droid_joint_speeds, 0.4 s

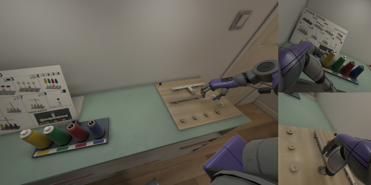R joints 128 119 -109 93 119 -62 -67, 277 -556 97, 1 1 -100, 86 51 1, 37, tips 15 21 124, 24 73 125, 6 72 125, -10 41 66. L joints 136 120 -119 104 146 -56 -15, 336 395 176, 6 -86 -50, -100 -7 0, 96, tips 15 12 123, 21 -106 124, 4 -106 125, -13 -107 122. Torso joints 409. Base. Head -29 46. Camera 165 -39 490, 61 -34 -72, -48 -87 0

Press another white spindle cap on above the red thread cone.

[0.19, -0.18, -0.23, -1.03, 0.28, -0.28, -0.61, 0.62, 0.000, 0.000, 0.000, 0.000, 0.000, 0.000, 0.000, 0.000, 0.000, 0.000, 0.000, 0.000, 0.00, 0.00, 0.02, 0.01, 0.00, 0.00, 0.01, 0.00, 0.000, 0.000, 0.000, 0.000, 0.000, 0.000, 0.000, 0.000, 0.000, 0.000, 0.000, 0.000, -0.005, 0.000, 0.000, 0.000, 0.00, 0.00]
